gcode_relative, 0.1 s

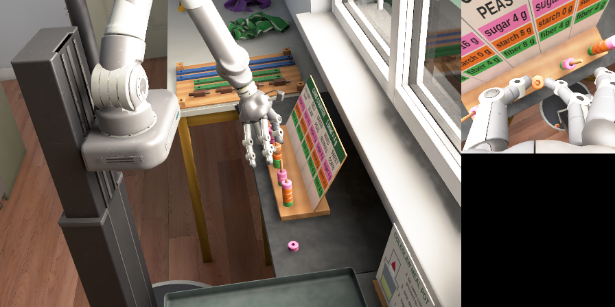R 415 222 111, 38 -14 -91, -33 -94 0, 24, tips 0 -25 176, 30 111 168, 0 22 178, -30 110 168. Camera 531 -1227 1083, -14 81 -56, 99 10 -11

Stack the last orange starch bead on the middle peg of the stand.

G91 G1 X0.0 Y-0.1 Z-3.3 A0.0 B0.0 C0.0 S20.3
M100 (thumb) 0.0 -1.1 1.0
M100 (middle) 0.0 1.9 1.0
